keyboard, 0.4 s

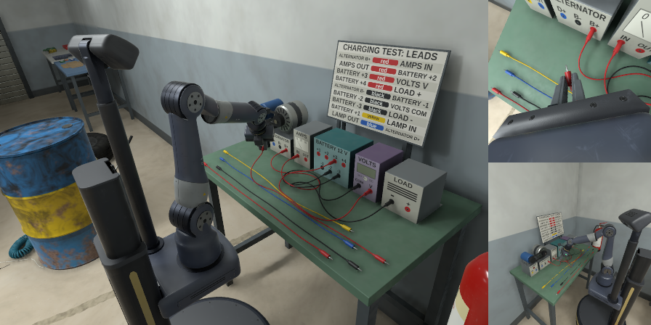R 18 608 1220, 10 86 49, 98 0 -21, 11. Base. Camera 723, -5 48 87, 100 10 0

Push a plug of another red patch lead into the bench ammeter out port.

> d56 f7 s25 e16 x11
